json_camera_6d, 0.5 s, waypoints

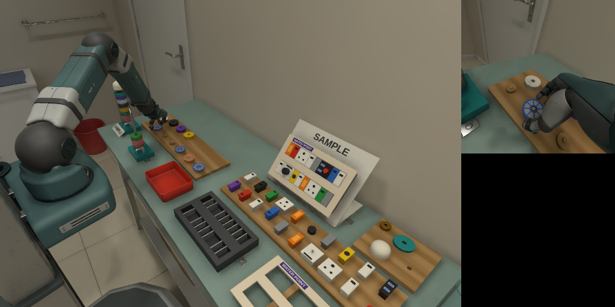R -365 -138 1370, -31 63 71, 56 -48 67, 34, tips 15 13 124, 15 81 125, 6 43 74. Base. Camera 718, -1 -81 -58
{"arm": {"position": [-0.365, -0.138, 1.370], "rotation": [-0.767, -0.610, 0.198, 0.559, -0.485, 0.673], "gripper": 0.034, "thumb": [0.015, 0.013, 0.124], "index": [0.015, 0.081, 0.125], "middle": [0.006, 0.043, 0.074]}, "base": [0.000, 0.000, 0.000]}

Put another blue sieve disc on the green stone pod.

{"arm": {"position": [-0.365, -0.135, 1.372], "rotation": [-0.767, -0.611, 0.196, 0.559, -0.486, 0.672], "gripper": 0.026, "thumb": [0.015, 0.018, 0.124], "index": [0.015, 0.075, 0.125], "middle": [0.006, 0.044, 0.074]}, "base": [0.000, 0.000, 0.000]}
